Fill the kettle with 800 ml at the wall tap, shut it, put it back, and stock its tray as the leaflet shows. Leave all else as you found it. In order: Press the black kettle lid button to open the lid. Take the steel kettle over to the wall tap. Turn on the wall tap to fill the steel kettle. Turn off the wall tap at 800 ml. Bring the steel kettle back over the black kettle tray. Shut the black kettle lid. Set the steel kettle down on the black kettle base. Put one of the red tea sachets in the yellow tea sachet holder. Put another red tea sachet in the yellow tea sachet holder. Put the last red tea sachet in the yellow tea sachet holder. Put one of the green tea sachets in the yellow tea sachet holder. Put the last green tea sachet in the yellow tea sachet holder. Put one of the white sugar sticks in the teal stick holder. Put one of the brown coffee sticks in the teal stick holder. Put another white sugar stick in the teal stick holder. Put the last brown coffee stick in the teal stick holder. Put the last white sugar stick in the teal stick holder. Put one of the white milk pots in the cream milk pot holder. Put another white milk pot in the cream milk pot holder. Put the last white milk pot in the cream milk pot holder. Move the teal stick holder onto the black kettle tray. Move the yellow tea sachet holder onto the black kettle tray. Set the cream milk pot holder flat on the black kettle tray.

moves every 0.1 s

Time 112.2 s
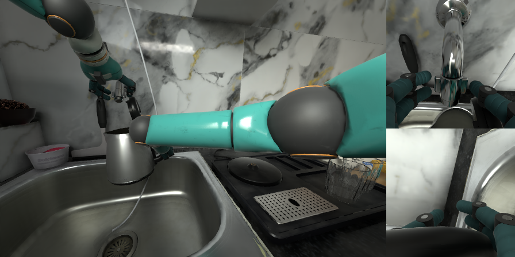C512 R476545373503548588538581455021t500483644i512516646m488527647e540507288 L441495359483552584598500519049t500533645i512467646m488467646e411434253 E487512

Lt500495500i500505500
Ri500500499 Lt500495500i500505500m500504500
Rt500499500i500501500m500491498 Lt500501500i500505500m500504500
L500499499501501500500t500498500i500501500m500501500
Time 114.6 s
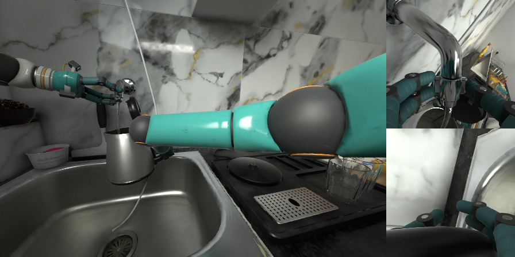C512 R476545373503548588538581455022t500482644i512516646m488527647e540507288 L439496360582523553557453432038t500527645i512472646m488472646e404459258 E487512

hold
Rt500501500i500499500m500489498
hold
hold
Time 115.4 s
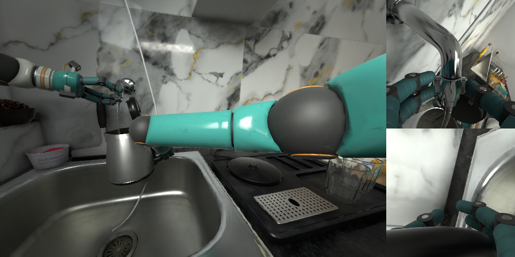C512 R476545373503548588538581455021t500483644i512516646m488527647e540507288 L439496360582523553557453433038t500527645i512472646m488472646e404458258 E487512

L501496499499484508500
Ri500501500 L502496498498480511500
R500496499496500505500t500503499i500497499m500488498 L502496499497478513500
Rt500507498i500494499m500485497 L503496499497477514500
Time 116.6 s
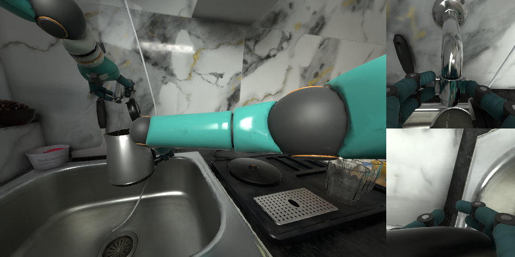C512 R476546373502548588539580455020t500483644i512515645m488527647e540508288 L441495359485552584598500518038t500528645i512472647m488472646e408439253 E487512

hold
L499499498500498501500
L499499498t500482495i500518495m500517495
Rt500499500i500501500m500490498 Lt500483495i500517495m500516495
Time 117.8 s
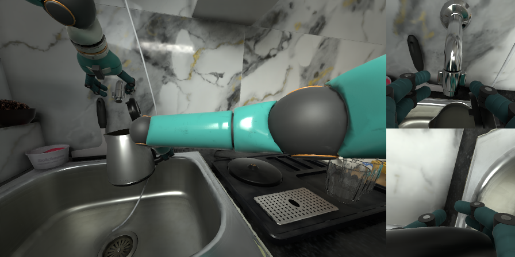C512 R476546373502548588539580455017t500486643i512513644m488527647e540507288 L442491353479552583597503523054t500536645i512464647m488465647e409434251 E487512

Rt500499500i500501500m500488498 L505484474500502498500
Rt500498501i500502501m500489499 L505486479500502498500
Rt500497501i500503501m500490499 L503491486500502499500
L502494492
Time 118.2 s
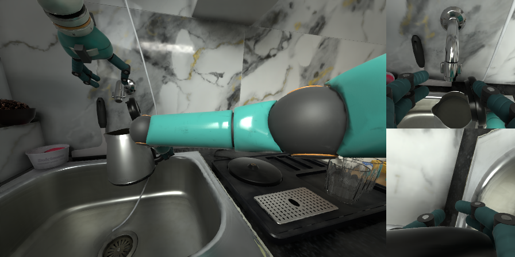C512 R476545373502548588539580455020t500484644i512515645m488528647e540507288 L444486344483552584598500520058t500538646i512463647m488463647e404429244 E487512

Rt500499500i500501500 L501497496
hold
Rt500501500m500488498
Rt500502500i500499500m500487498
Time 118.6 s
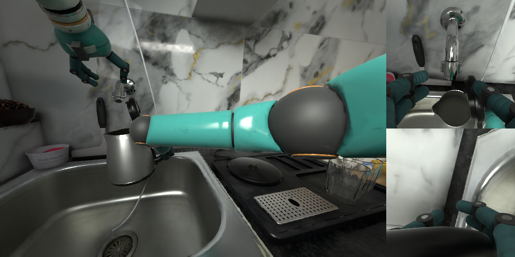C512 R476545373502548588539580455021t500483644i512516645m488528647e540507288 L444485343483552584598500520058t500538646i512463647m488463647e404429244 E487512

Ri500498499
hold
Ri500500499m500488498
Rt500499500i500502501m500489498
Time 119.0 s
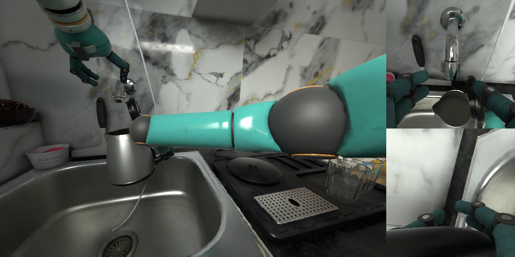C512 R476545373502548588539580455019t500484644i512514645m488528647e541507288 L444485343483552584598500520058t500538646i512463647m488463647e404429244 E487512

Rt500498500
Rm500490498
Rm500489498
Rt500502500i500499500m500488498
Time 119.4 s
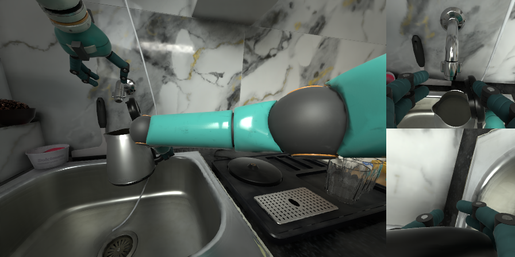C512 R476545373502548588539580455022t500482644i512516646m488528647e541507288 L444485344483552584598500519058t500538646i512463647m488463647e404429244 E487512

Rt500504499i500497499m500487497
Rm500486497
Rt500502499m500487497 Lm500499500
Rt500499500i500501500m500488498 L502498494t500506500i500494500m500494500
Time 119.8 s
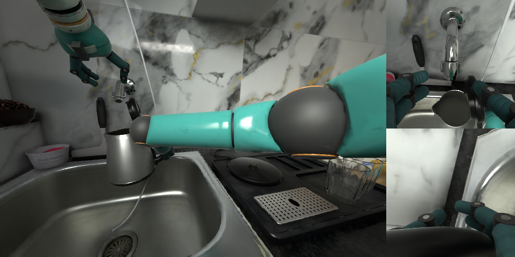C512 R476545373502548588539580455018t500485643i512514645m488527647e540507288 L444485343483552584598500519058t500538646i512463647m488463647e404429244 E487512

Rm500489498 L505498487
Rt500498501 L509497480500499500500
Rt500500501 L511497475
Rt500502500i500499500m500488498 L512497472500499500500e500491492
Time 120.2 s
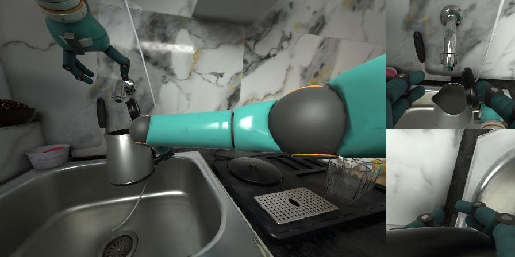C512 R476545373502548588539580455020t500483644i512515645m488527647e540507288 L447484336483552584598500520069t500544646i512458647m488458647e403427241 E487512

Rm500487498 L512497471501498500500e502490493
Rm500488498 L512497471e503491494
Rt500500499i500501500 L512498471500499500500
Rt500498500i500502500m500489498 L512497471499498500500
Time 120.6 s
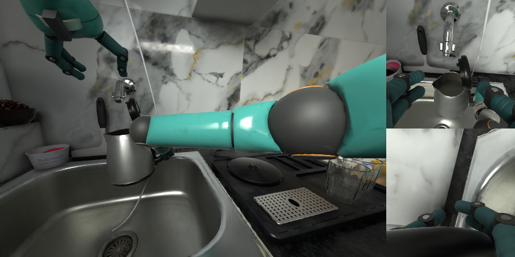C512 R476546373502548588539580455019t500484644i512514645m488527647e540507288 L451483325481551584598500522070t500544646i512458647m488458647e404423238 E487512

Rm500490499 L512497471
Rt500500501i500501500m500489498 L511497475500499500500
Rt500504499i500497499m500486497 L508498481
Rt500506498i500496499m500485497 L505498488
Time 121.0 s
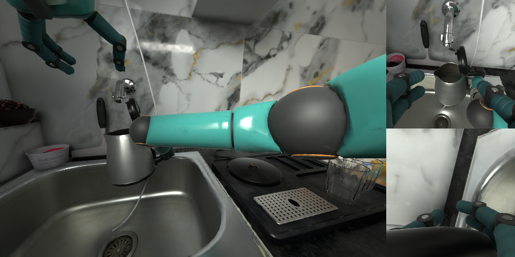C512 R476546373503548588539580455020t500484644i512515645m488528647e540507288 L456482313480552583597500524070t500544646i512458647m488458647e405421237 E487512

Rt500504498 L503499493e504495498
Rt500501500i500499500m500486498 L502500496500499500500
Rt500499501i500501501m500487498 L501499498
Rt500497501i500503501m500488498
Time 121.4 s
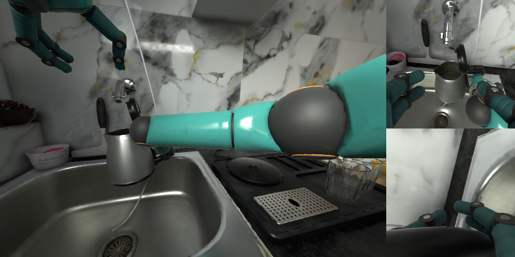C512 R476546373502548588539580455017t500486643i512513645m488528647e540507288 L457482311479552583597500525070t500544646i512458647m488458647e406419237 E487512

Rt500497501i500503501m500489498
Rt500496501i500504501m500490499
R500497498497501505500t500498501i500502501
R501498497497500504500t500501500i500499500m500488498
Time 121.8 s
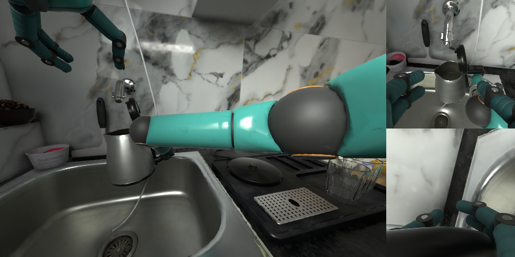C512 R476546373503548588539580455023t500482644i512516646m488528647e540507288 L457482311479552583597500525070t500544646i512458647m488458647e406419237 E487512

R502498495497499504500t500504499i500497499m500486497
R504497494t500503499i500498499m500487497
R504496492
R505495491497500505500t500499500i500501500m500489498
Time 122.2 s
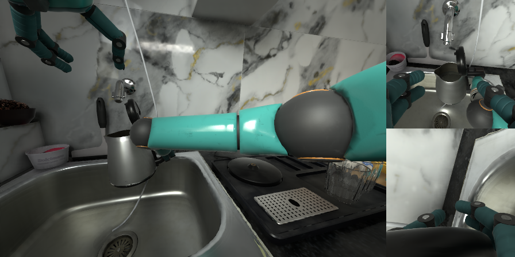C512 R477546371502547588541580456018t500485643i512514645m488527647e543509288 L457482311479552583597500525070t500544646i512458647m488458647e406419236 E487512

R505495489497499505500
R505494488497499504500t500498501i500502501m500490499
R505493488497498503500t500499500i500501500
R504492488498498502500t500501500i500499500m500488498
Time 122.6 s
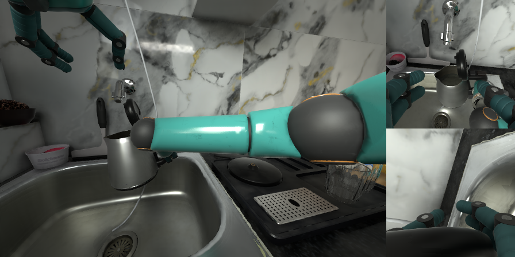C512 R479545367502546589544579458021t500483644i512515645m488527647e548510289 L457482311479552583597500525070t500544646i512458647m488458647e406419236 E487512

R505490489498499501500
R504490490498498500500i500499500
R503489491499498500500
R502488492499499499500
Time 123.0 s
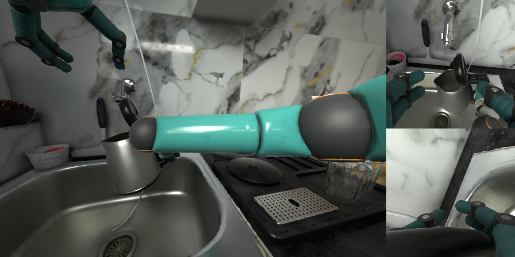C512 R481542363502543590551577462019t500484644i512514645m488527647e552509290 L457482311479552583597500525070t500544646i512458647m488458647e406419237 E487512

R501487493499499498500t500499500i500502500m500490498
R500487495500498498500t500498500
R498488497500498497500t500498501
R497487499500498496500t500501500i500499500m500490498
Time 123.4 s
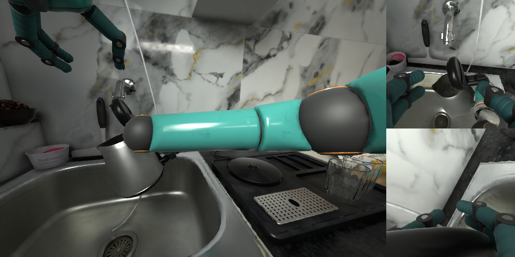C512 R481538361505538592561572467021t500482644i512516645m488527647e551507291 L457482311479552583597500525070t500544646i512458647m488458647e406419237 E487512

R496486499499499497500t500504499i500497499m500487498
R495486498499499498500t500505498
R495487498500498497500t500503499
R495487499500499496500t500501500i500500501m500488498
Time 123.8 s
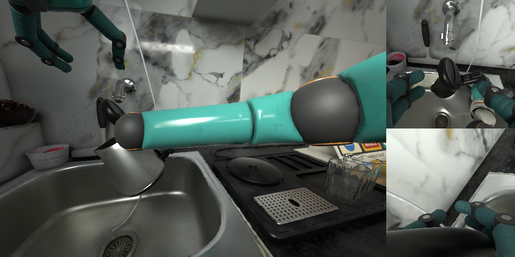C512 R479533361507532594571565473017t500485643i512514644m488526647e548504292 L457482311479552583597500525070t500544646i512458647m488458647e406419237 E487512

R495487498500499496500t500499501i500501501m500489498
R495487497500499496500t500498501i500502501m500490498
R495487497500499496500t500497501m500491499
R495488497500499496500t500497501i500503501m500492499
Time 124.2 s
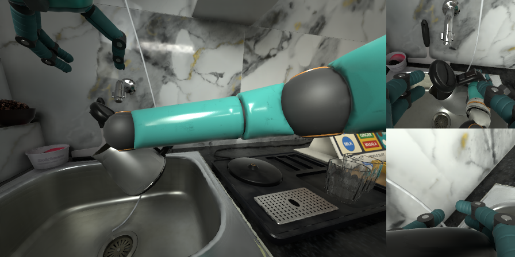C512 R477529361509526596579557477020t500483644i512515645m488526647e544501292 L457482311479552583597500525070t500544646i512458647m488458647e406419237 E487512

R495488497501499497500t500497501
R495489497500500497500t500499500i500502500
R495490496500500497500t500501500i500500499m500491499
R496490496500500497500t500502499i500499499m500491498
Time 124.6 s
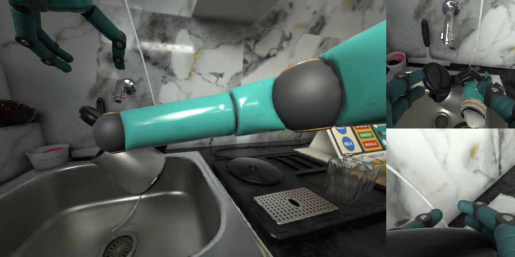C512 R474525360511519598585549481023t500481644i512517646m488526647e541499292 L457482311479552583597500525070t500544646i512458647m488458647e406419237 E487512

R497492497499501498500t500504499i500498499m500489498
R496492497499500498500e493501498
R496493497499500499500i500498500e495501498
R498494497498500500500i500499500e496498500
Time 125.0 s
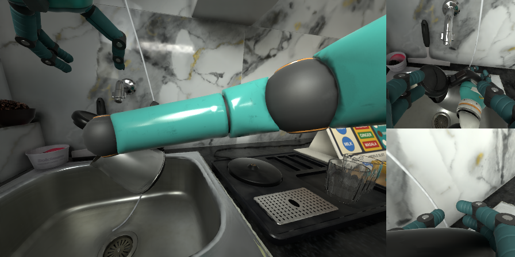C512 R473523359513514598589542482018t500484644i512515645m488523647e538499290 L457482311479552583597500525070t500544646i512458647m488458647e406419236 E487512

R499494498498500501500t500499500i500501500m500493498e497498501
R499495498498500502500t500498501i500502501m500495499e498498501
R500496499497500502500t500497501i500503501m500496499e499498502
Re500498501
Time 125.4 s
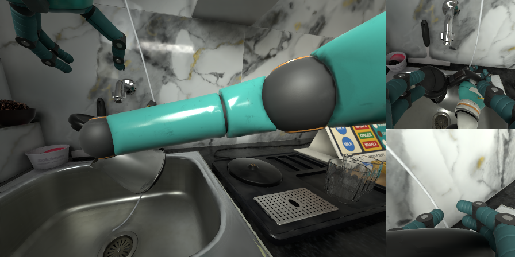C512 R472522358514512598590539483020t500482644i512516646m488523646e537499290 L457482311479552583597500525070t500544646i512458647m488458647e406420237 E487512

Rt500498500
Rt500499500
Rt500501500i500499500m500495499
Rt500504499i500498499m500493499
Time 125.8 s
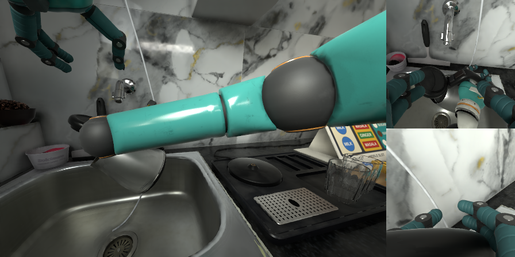C512 R472522359514512598590539483022t500480645i512517646m488523646e537499290 L457482311479552583597500525070t500544646i512458647m488458647e406419236 E487512

Rt500505499i500497499m500492499
R500496498t500503499m500493499
Rt500501500i500499500m500494499
Rt500498500i500502500m500495499
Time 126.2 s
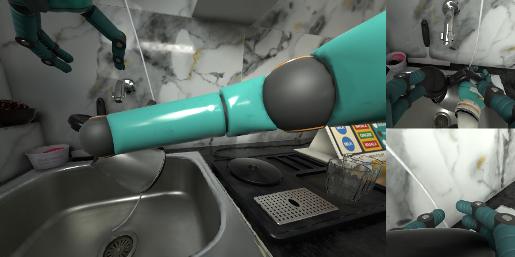C512 R472522358513512598590539483018t500484644i512515645m488523647e537499290 L457482311479552583597500525070t500544646i512458647m488458647e406420237 E487512

R500497499497500503500t500497501i500503501m500496499
Rt500497501m500497499
hold
Rt500501500i500499500m500495499
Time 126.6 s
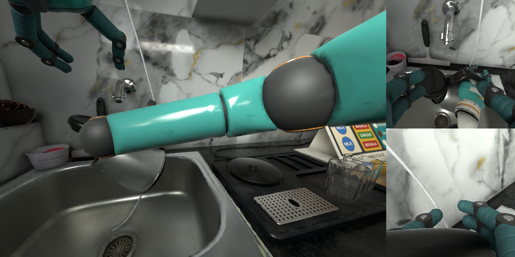C512 R472522358513512598590539483022t500481645i512517646m488523646e537499290 L457482311479552583597500525070t500544646i512458647m488458647e406419236 E487512

Rm500494499
hold
hold
Rt500499500i500501500m500496500
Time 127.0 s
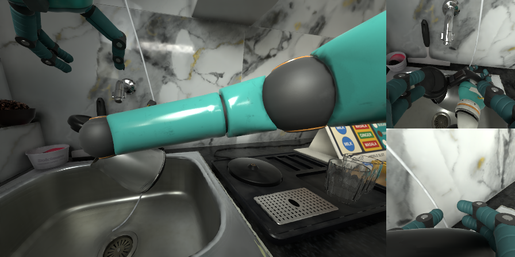C512 R472522358513512598590539483021t500481645i512516646m488523646e537499290 L457482311479552583597500525070t500544646i512458647m488458647e406419237 E487512

hold
Rt500498500i500502500m500497499
Rm500496499
hold
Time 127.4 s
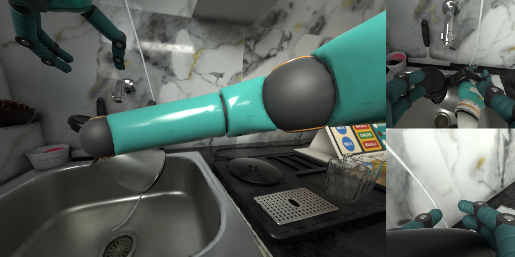C512 R472522358513512598590539483023t500480645i512518646m488523646e537499290 L457482311479552583597500525070t500544646i512458647m488458647e406419237 E487512

Rt500503499i500498500m500494499
Rt500506498i500495499m500492498
Rt500507498i500494499m500491498
Rt500504499i500497499
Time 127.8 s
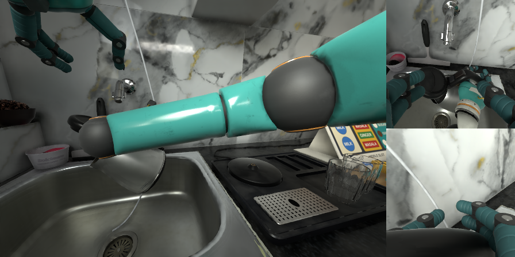C512 R472522358513512598590539483016t500484643i512515645m488522646e537499290 L457482311479552583597500525070t500544646i512458647m488458647e406419237 E487512

Rt500500501i500500499m500494499
Rt500497501i500503500m500495499
Rt500496501i500504501m500496500
Rt500496501m500497500
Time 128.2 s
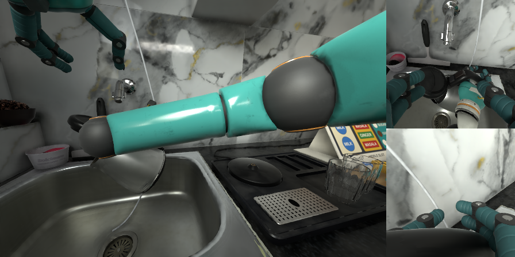C512 R472522358513512598590539483019t500482644i512516645m488522646e537499290 L457482311479552583597500525070t500544646i512458647m488458647e406419237 E487512

hold
Rt500501500m500495499
Ri500499500
Rt500502499
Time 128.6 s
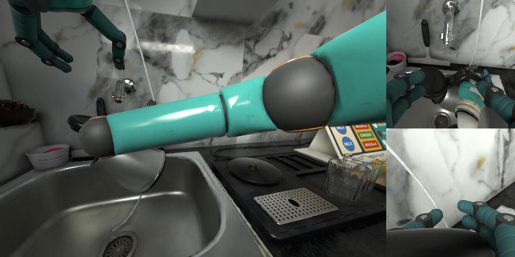C512 R472522358513512598590539483021t500481644i512517646m488522647e537499290 L457482311479552583597500525070t500544646i512458647m488458647e406419237 E487512

hold
hold
Rt500499500i500501500
Rm500496499
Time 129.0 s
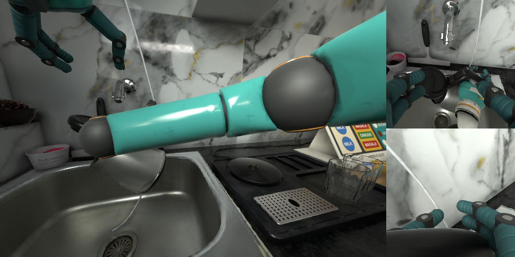C512 R472522358513512598590539483020t500482644i512516645m488522647e537499290 L457482311479552583597500525070t500544646i512458647m488458647e406419237 E487512

hold
Rt500501500i500499500m500495499
Rt500503500i500498500m500493499
Rt500504499i500497499m500493498
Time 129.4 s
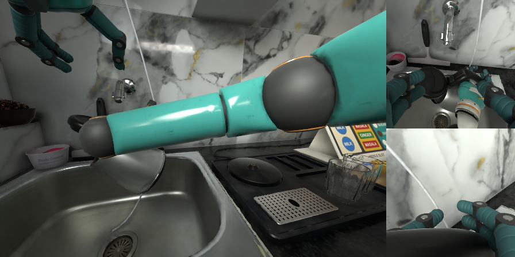C512 R472522358513512598590539483020t500482644i512516645m488522646e537499290 L457482311479552583597500525070t500544646i512458647m488458647e406419237 E487512

Rt500502499
Rt500499500i500501500m500495499
Rt500497501i500502501m500497500
Rt500497501i500503501
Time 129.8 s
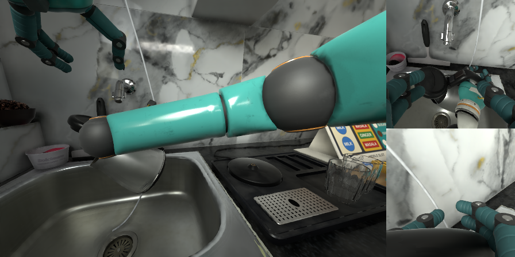C512 R472522358513512598590539483018t500483644i512515645m488522646e537499290 L457482311479552583597500525070t500544646i512458647m488458647e406419237 E487512

hold
hold
Rt500501500
Rt500502500i500499500m500495499
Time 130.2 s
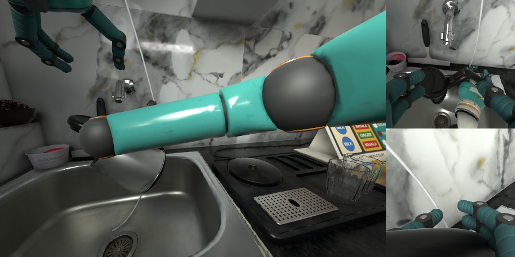C512 R472522358513512598590539483021t500481644i512517646m488522647e537499290 L457482311479552583597500525070t500544646i512458647m488458647e406419237 E487512

Ri500498500m500494499
hold
Rt500499500i500500499m500495499
Ri500502500m500496499
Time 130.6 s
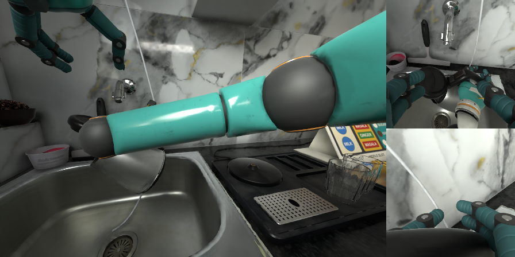C512 R472522358513512598590539483019t500482644i512516645m488522647e537499290 L457482311479552583597500525070t500544646i512458647m488458647e406419237 E487512

Rt500498501m500497500
Rt500498501i500502501
Rt500501500i500500501m500496499
Rt500501500i500499500
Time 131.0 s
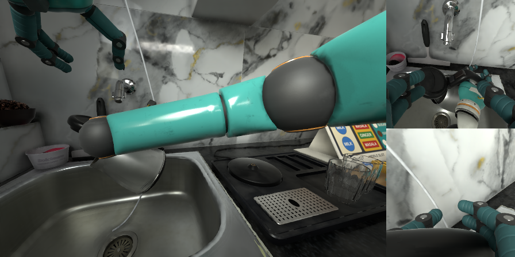C512 R472522358513512598590539483022t500480645i512518646m488523647e537499290 L457482311479552583597500525070t500544646i512458647m488458647e406419237 E487512

Ri500499500
Rt500499500i500501500m500497499
Rt500498500
Ri500502500
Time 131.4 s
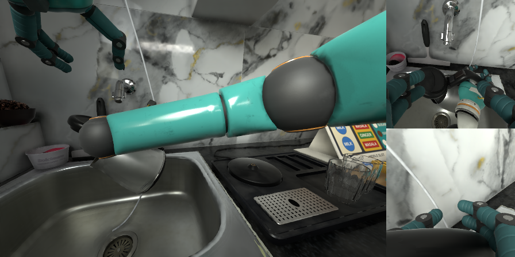C512 R472522358513512598590539483022t500481645i512517646m488522646e537499290 L457482311479552583597500525070t500544646i512458647m488458647e406419237 E487512

Rt500499500i500501500m500497500
Rt500503499i500498499m500495499
Rt500506498i500495498m500493498
Ri500495499m500492498
